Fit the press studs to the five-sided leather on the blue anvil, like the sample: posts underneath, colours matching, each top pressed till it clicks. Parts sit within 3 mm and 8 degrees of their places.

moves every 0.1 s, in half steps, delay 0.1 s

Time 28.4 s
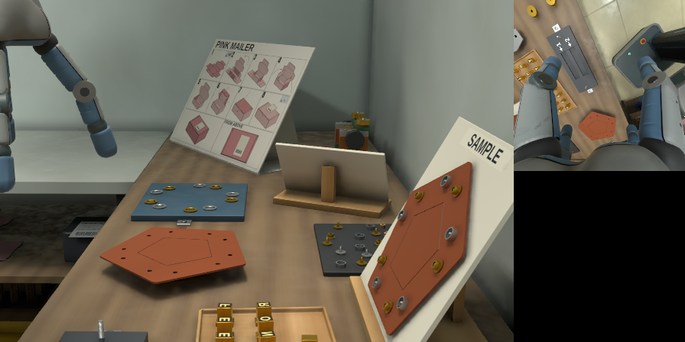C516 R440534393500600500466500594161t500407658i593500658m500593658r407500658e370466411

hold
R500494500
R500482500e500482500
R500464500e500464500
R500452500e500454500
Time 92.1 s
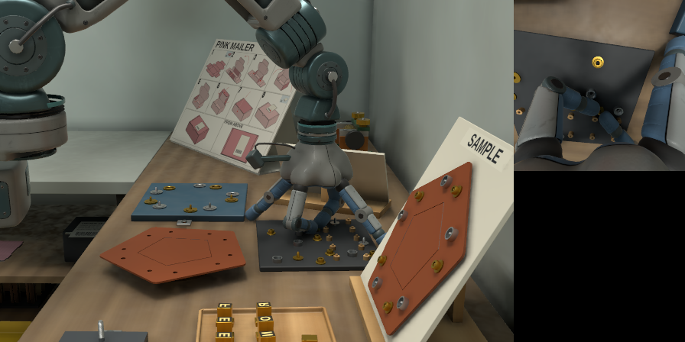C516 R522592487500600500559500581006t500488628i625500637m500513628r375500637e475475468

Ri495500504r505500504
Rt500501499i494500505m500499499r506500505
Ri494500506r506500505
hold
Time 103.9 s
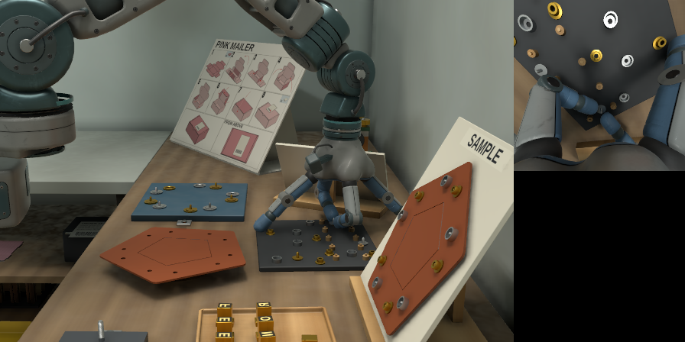C516 R531592494496600499476500597013t500484627i626500636m500516628r372500634e481483473

Rr504500504
Rt500505500i497500503m500495500
Rt500501500m500499500r503500503
Rt500501499i496500504m500498498r504500504
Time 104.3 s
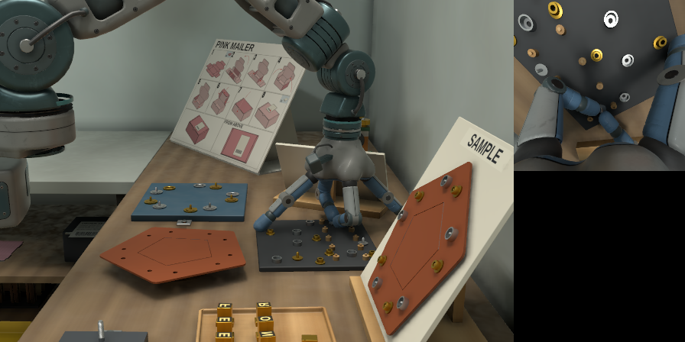C516 R531592494497600500476500597006t500488628i627500635m500512628r373500635e481483473

Rt500501498i494500505r507500506
Ri494500506r507500507
hold
Ri493500507r506500506
Ri494500506r507500507
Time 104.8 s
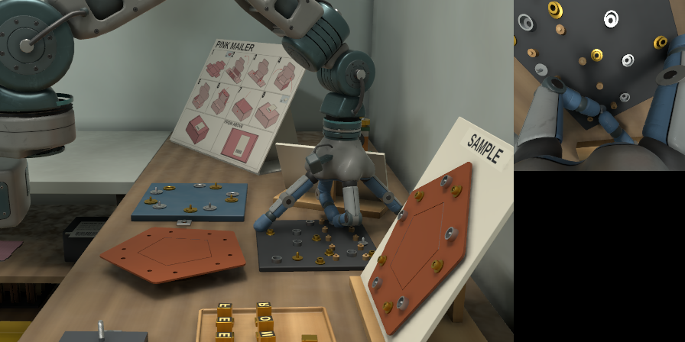C516 R531592494497600500476500597005t500488627i627500635m500512627r373500635e481483473

Rt500501500i493500507r507500507
R496508497
R496496497
R493474499i493500507
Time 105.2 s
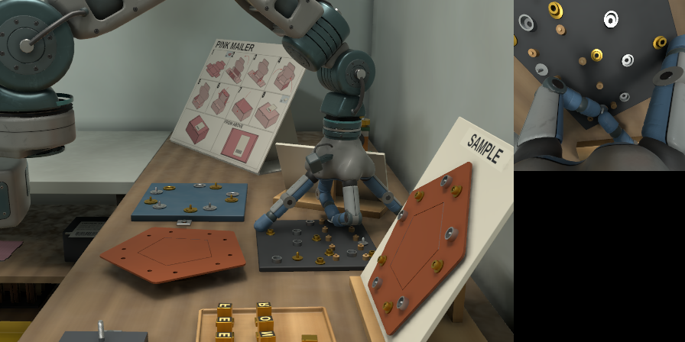C516 R531592494497600499476500597004t500489627i626500636m500511627r374500636e481482473

R488450500499502498500i493500506r506500506
R472430500i497500503m500499500
R452420500500504500500
R434422501500506500500i498500501
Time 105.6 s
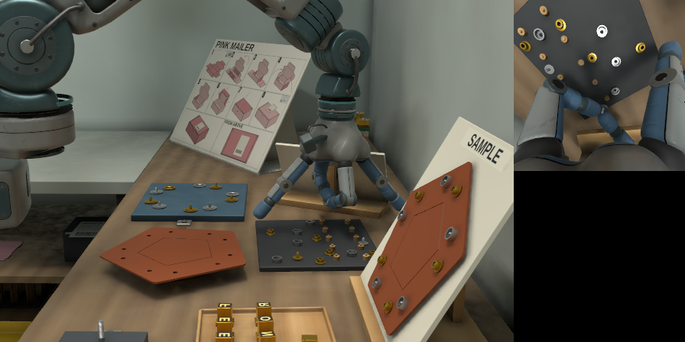C516 R527581494498600499477500597003t500489627i619500643m500511627r381500643e473471471

R424430504i499500500
R418440517500504500500
R416448531501506502500i498500501r500500499
R420456550
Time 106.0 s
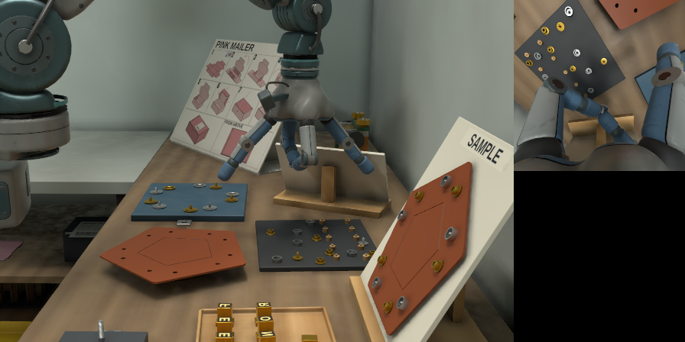C516 R511566496499600500481500598003t500489627i617500643m500511627r381500643e458459468

R424464566499504503500
R429472574498504501500
R435478580500504500500
R440482585500504500500
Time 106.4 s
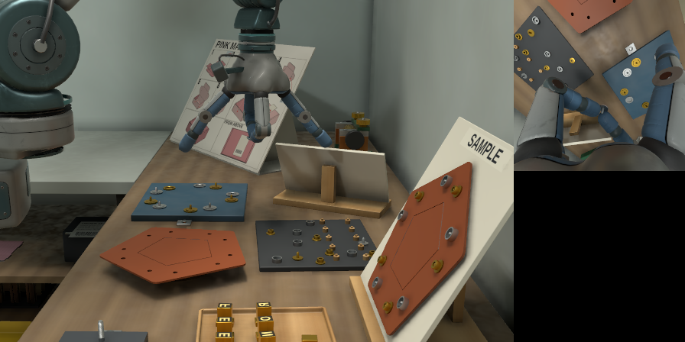C516 R495559510499600499484501599003t500489627i616500644m500511627r381500643e449454472

R442486588501504502500e485502534
R444496589501504502500
R445506586500506500500
R447524585
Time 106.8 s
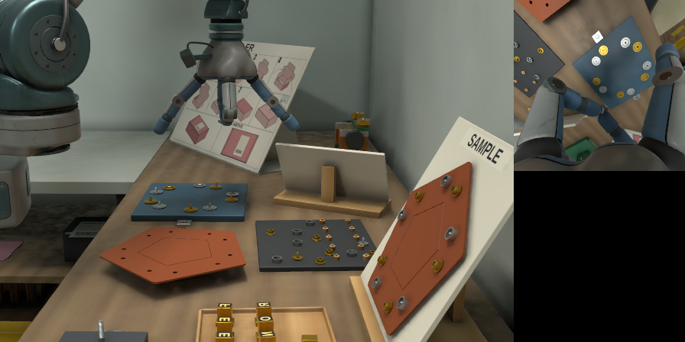C516 R483557529499600499488501599003t500489627i616500645m500511627r381500643e446455481

R452546578502504499500
R463568560502504499500
R472584544502504499500
R482594529502504499500
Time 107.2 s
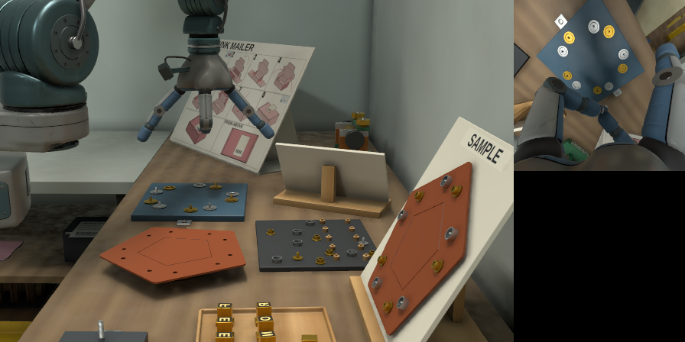C516 R474568544500600499491501600003t500489627i616500645m500511627r381500643e447460495

R492598514502504499500
R497588504502504499500
R500570500502506499500
R499546498
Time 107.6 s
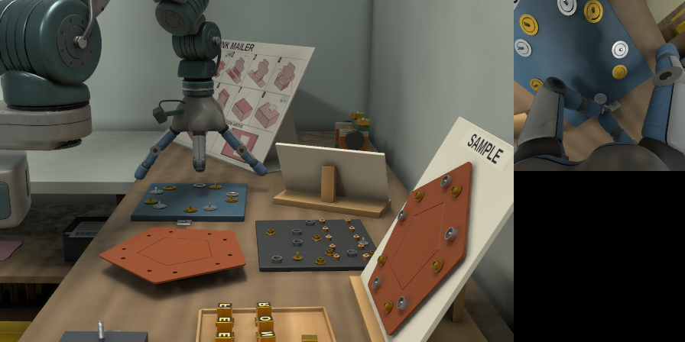C516 R472587547500600499494501600003t500489627i616500645m500511627r381500643e451468506

R502526499500502500500
R502512499500502500500
R499510498i499500501
Ri499500501
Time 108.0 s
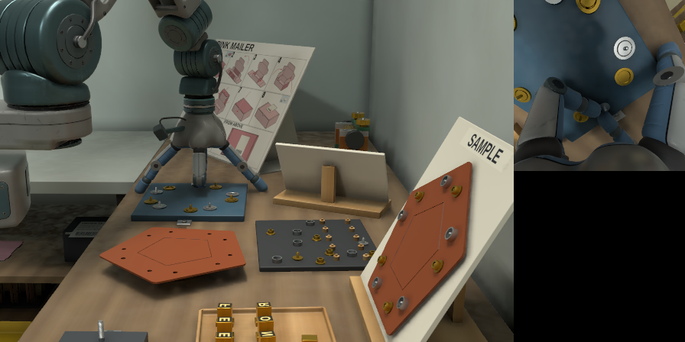C516 R472591547500600500496500600001t500490626i618500643m500510626r380500642e452470507

hold
hold
R502508499
R503508498
hold
hold
R500500500500500500500
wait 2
